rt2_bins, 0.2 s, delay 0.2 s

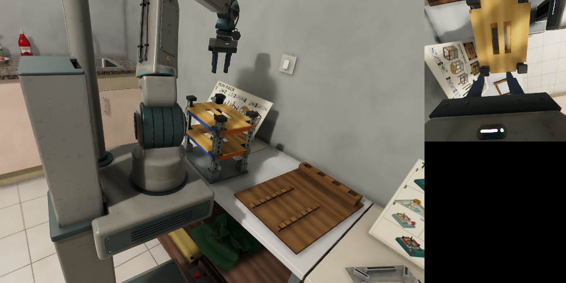R 450 312 409, 0 1 -100, -100 2 0, 49. Base. Camera -148 -513 604, 52 71 -47, 83 -54 11

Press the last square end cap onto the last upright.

0 127 127 121 128 128 128 141 128 128 128
